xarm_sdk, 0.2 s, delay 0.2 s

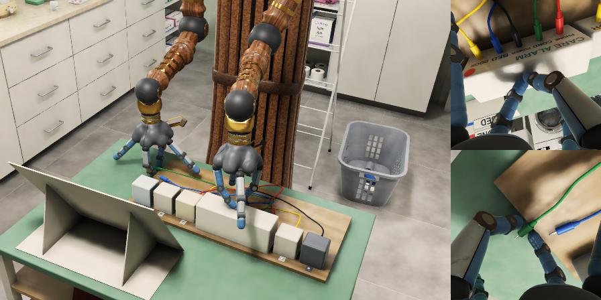R 476 -206 877, 1 6 -100, 100 -2 1, 20, tips 0 -20 179, 146 0 158, -1 19 178, -145 0 158. L 683 125 974, 20 8 -98, -35 94 1, 0, tips 0 7 179, 129 0 171, 0 -7 179, -116 0 177. Camera 1743 361 1854, -81 -21 -55, -28 96 5
right.set_servo_cartesian([476.4, -205.7, 876.7, 179.7, -3.5, 88.9])
right.set_gripper_position(88)
right.move_thumb(0.0, -20.5, 179.0)
right.move_index(145.6, 0.2, 158.0)
right.move_middle(-1.1, 19.4, 178.4)
right.move_ring(-145.3, 0.1, 158.3)
left.set_servo_cartesian([683.5, 125.4, 973.8, 179.7, 12.3, -159.5])
left.set_gripper_position(0)
left.move_thumb(0.0, 7.1, 179.0)
left.move_index(129.1, 0.2, 171.1)
left.move_middle(0.0, -7.2, 178.7)
left.move_ring(-116.1, 0.4, 176.9)

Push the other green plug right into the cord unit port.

right.set_servo_cartesian([476.9, -205.3, 875.7, 179.8, -3.5, 88.8])
right.set_gripper_position(50)
right.move_thumb(0.0, -15.5, 179.0)
right.move_index(145.8, 0.2, 157.8)
right.move_middle(-0.1, 15.4, 179.4)
right.move_ring(-146.3, 0.1, 157.0)
left.set_servo_cartesian([683.5, 124.1, 961.1, 180.2, 11.9, -159.4])
left.move_thumb(0.0, -0.6, 174.9)
left.move_index(129.3, 0.2, 171.0)
left.move_middle(0.1, 3.3, 172.9)
left.move_ring(-115.1, 0.4, 176.9)
